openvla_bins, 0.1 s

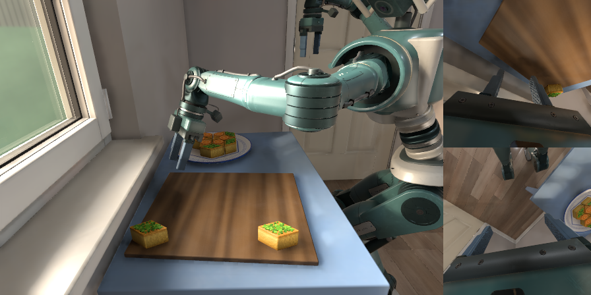R 342 -370 1051, 5 92 40, -64 33 -69, 110. L -114 33 701, -30 93 23, 44 35 -83, 54. Base. Camera 1163, -5 -92 -40

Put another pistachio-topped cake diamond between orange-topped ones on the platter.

128 128 128 128 128 128 255 127 135 111 126 127 132 125 128 128 128
